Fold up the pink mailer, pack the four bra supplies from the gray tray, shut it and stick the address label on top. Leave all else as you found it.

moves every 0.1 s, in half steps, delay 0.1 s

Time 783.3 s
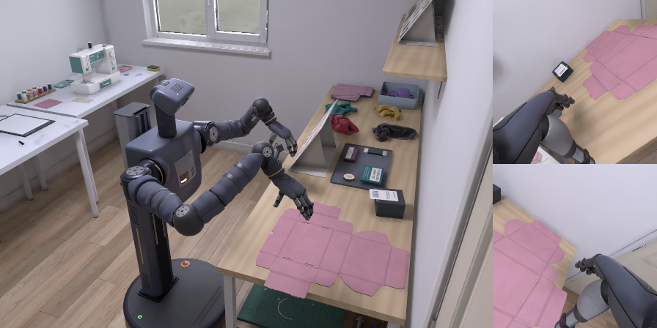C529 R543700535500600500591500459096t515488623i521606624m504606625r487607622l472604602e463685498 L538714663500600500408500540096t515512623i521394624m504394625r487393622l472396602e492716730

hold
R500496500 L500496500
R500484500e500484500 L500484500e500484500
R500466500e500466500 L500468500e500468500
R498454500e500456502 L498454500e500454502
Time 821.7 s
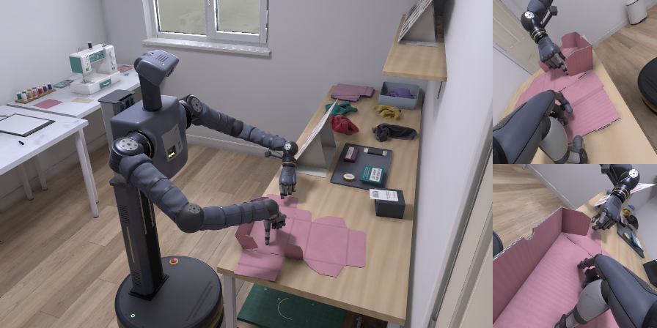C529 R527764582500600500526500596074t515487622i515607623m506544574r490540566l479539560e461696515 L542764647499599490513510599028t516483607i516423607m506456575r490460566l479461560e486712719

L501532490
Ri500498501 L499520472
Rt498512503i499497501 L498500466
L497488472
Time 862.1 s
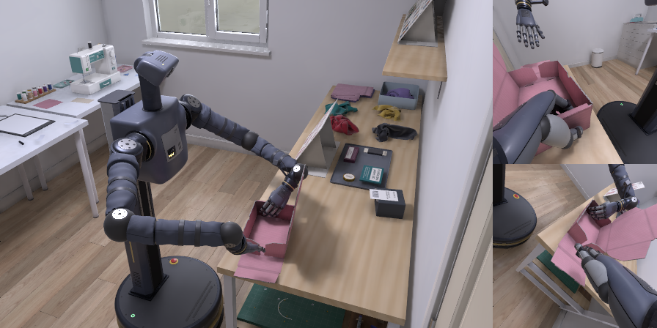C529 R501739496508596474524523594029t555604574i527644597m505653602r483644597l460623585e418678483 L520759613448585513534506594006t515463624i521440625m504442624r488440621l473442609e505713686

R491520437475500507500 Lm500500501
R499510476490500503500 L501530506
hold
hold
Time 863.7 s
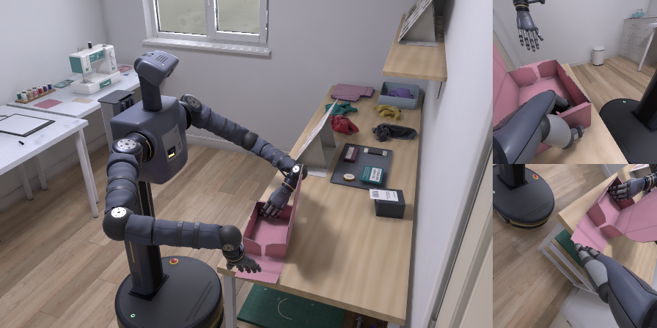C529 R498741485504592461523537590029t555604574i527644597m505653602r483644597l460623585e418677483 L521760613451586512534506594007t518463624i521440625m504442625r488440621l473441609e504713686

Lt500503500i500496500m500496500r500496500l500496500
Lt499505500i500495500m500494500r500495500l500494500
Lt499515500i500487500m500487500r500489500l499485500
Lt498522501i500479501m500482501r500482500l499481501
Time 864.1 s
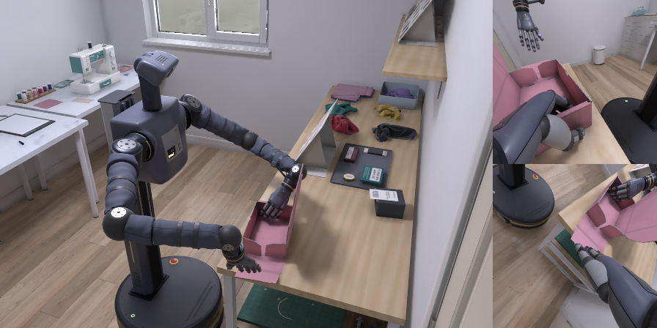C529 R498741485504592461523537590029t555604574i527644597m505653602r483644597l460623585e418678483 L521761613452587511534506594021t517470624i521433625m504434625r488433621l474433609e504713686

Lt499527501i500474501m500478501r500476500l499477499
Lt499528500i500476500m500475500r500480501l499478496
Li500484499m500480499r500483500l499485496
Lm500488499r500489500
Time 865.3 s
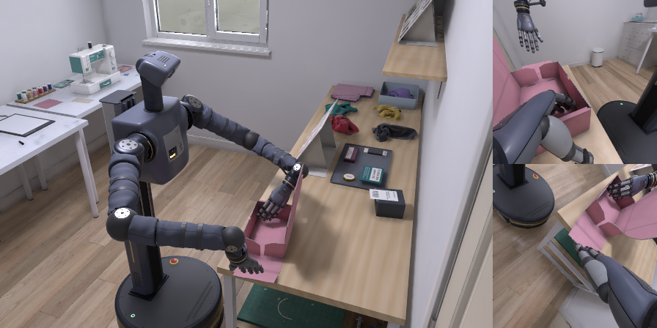C529 R501742484504592461522537590029t555604574i527644597m505653602r483644597l460623585e419678483 L521756614449585514533505594089t515505624i521401625m504401625r487401622l472401605e505713687

R504500500500498500500 L500454502491490459500
R506500497 L500456500491490457500
R506500499 L502456496491490457500
R506502499500498500500 L502460486492490461500
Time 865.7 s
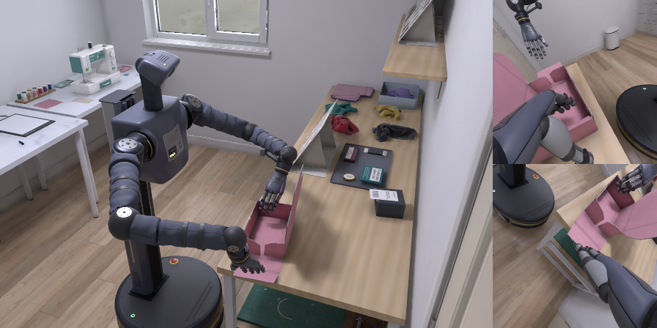C529 R502741484505592461522537590029t555604574i527644597m505653602r483644597l460623585e421678484 L522746613482598504526501597089t515505624i521401625m504401625r487401622l472401605e502706702

R506500499 L508468461494492466500
R506500499 L515478434495494476500
R506502497 L520490413497498488500
R506502497500498500500 L520512413
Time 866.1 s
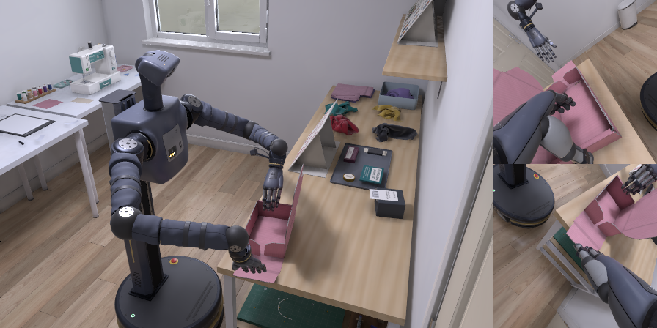C529 R503741484505592461521537590029t555604574i527644597m505653602r483644597l460623585e422678484 L525740603500600500521500598089t515505624i521401625m504401625r487401622l472401605e504706699

R506502499 L515544434
R506514499 L508574463
R502558502 L502592486
R500592502 L500592498
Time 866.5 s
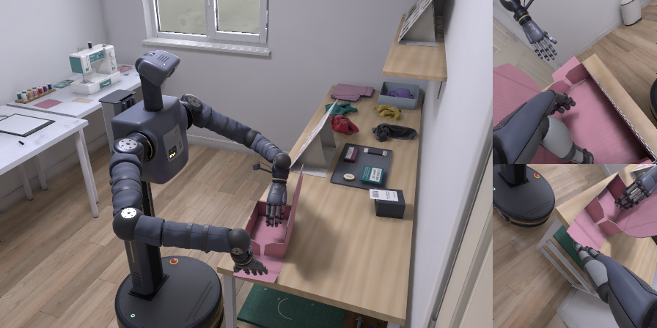C529 R504747484505592461520537591029t555604574i526644597m505653602r483644597l460623585e424680485 L528754590500600500521500598089t515505624i521401625m504401625r487401622l472401605e505712685

R500584502 L500568500
R503556506502498500500 L500542500
R502532518508498497500e507510505 L498534502e496506500
R505520528516500496500 L498538504
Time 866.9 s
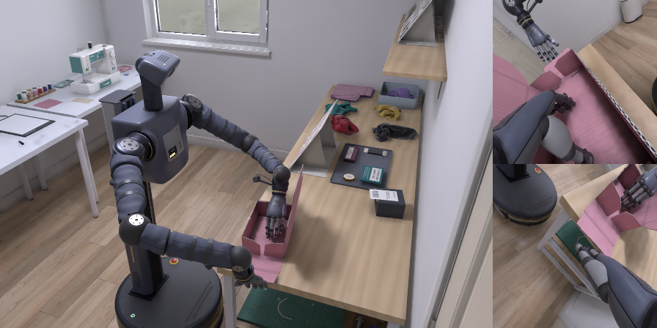C529 R505760485506592462519536591029t555604574i526644597m505653602r483644597l460623585e426685487 L528763589500600499522501598090t515506624i521401625m504402624r487401622l472401605e503715684

R510516533518500496500 L499540508m499497501
R514516537518500496500 Lt500498501m499496502
R515516541518500498500 Lt500497501
R515518543518500498500r499501499 Lm499494502
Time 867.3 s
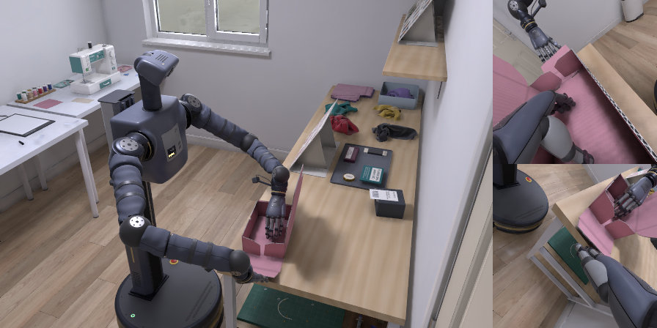C529 R506764495509597476521521595029t555604574i526644597m505653602r483644598l460623585e427689488 L528764589501600498521501598090t515508624i521401625m504404624r487401622l472401605e503715684

R513520543518500496500r499501499 L501538510t500496501m499493502
R515520541520500496500r499500500 Lt501496501m499493502
R512516535524500495500r500501500 Lt501495501m499492503
R511506529522500496500
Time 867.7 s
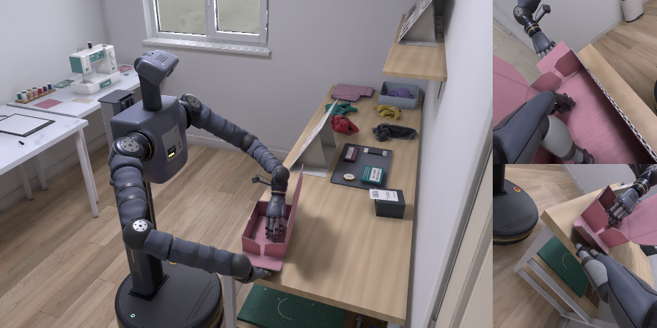C529 R508767504513599492521506598029t555604574i526644597m505652603r482645598l460623585e427694490 L528764589501600498522502598090t515507624i521401625m504404624r487401622l472401605e503715684

R511486527512500499500 Lm499491502
R512470531m499502498 Lt500495501m499491502
R512464533m499503497r500501499e499480492 Lm498490501
R512468537m499503496r500501498e503480494
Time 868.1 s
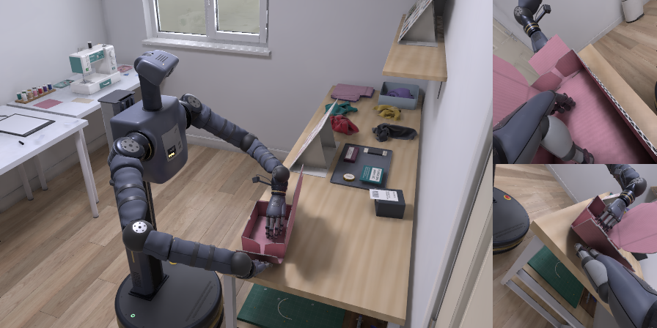C529 R509763510514599497522500598029t555604574i526644597m504652604r482644599l460623585e427694490 L528763589501600497521502598090t515507624i521401625m505403625r487401622l472401605e503715684

R514472539 Lm498489501
R515480541m500503496r500502497 Lt500495501
R515486543r500502497 Lm498489501
R511494529 Lm498488501
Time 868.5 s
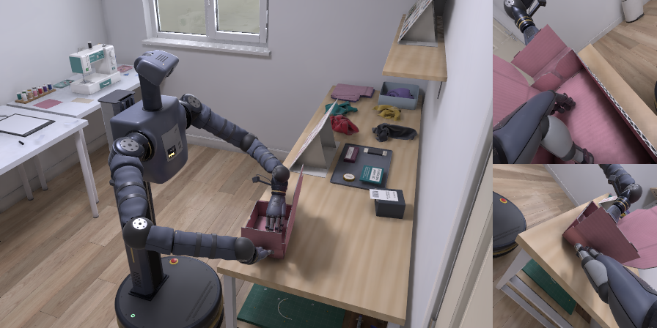C529 R511757519514599496522501598029t555604574i526644597m504652603r482643600l460623585e428691489 L528763589501600497521502598089t515506624i521401625m505403625r487401622l472401605e503715684

R502506484 Lt500495502
R493508442
R489498425m501503497r500503497 Lm497488500
R490482429m501503497 Lt500498500m497489500
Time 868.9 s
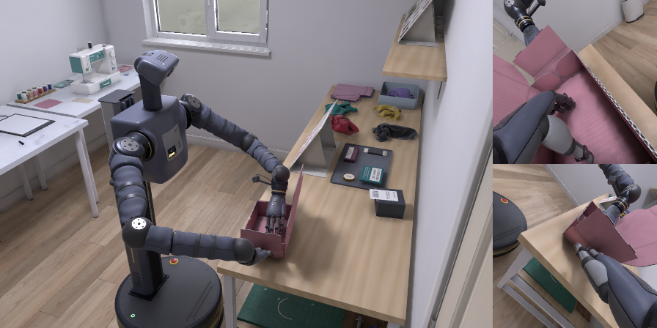C529 R510756514514599496522501598029t555604574i526644597m504654601r483643600l460623585e427691489 L528763589501600497521502598088t515505625i521401625m505402626r487401622l472401605e503715684

R494458448r500503497e487474487 Li500502501m499497500
R498450466m500499501r500502497e493472489 Lt500494501i500505501m500501500
R502470484m500498502e497484494 Lt500490502i500506501m500504500
Rm500498502e500494498 Lt500490502i500504501
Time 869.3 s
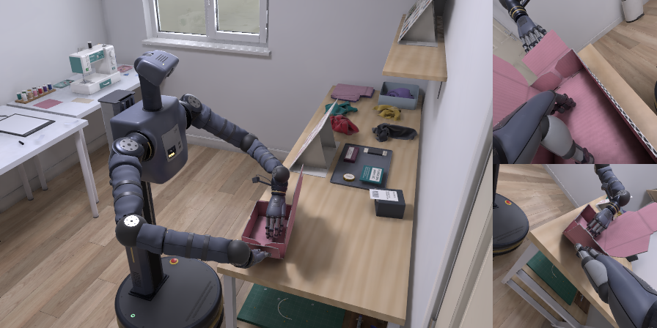C529 R508747504514599497521500598030t555604574i526644597m505655600r483645598l460623585e424686486 L528764589501600498521502598091t515507624i521403626m504400624r487401622l472401605e503715684

Rr500501498 Lt500492502i500502501m500502501
R506502499r500501498 Lt500493501i500501500
R506502499t501499500 Lt500494501
Rt518486505i499497502m499498501
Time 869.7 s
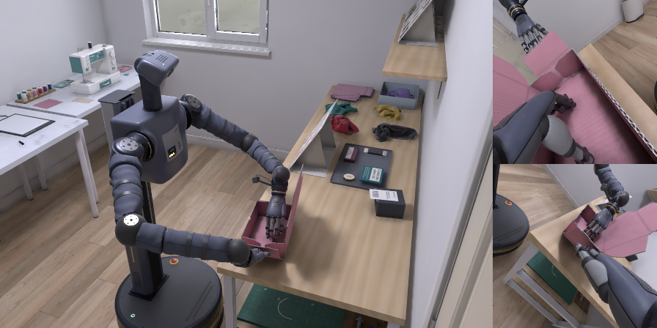C529 R508747504513599497522500598029t555604574i526644597m505653602r483643601l460623585e424686486 L528764589501600498521502598091t515507624i521403626m504401624r487401622l472401605e503715684

Rt530457521i497493506m499496503r501497501l501500500
Rt519423535i495489508m499485506r503495503l504501500
Rt480401537i496490507m500480505r504490504l507502499
Rt437402516m500486502r503492501l507502498
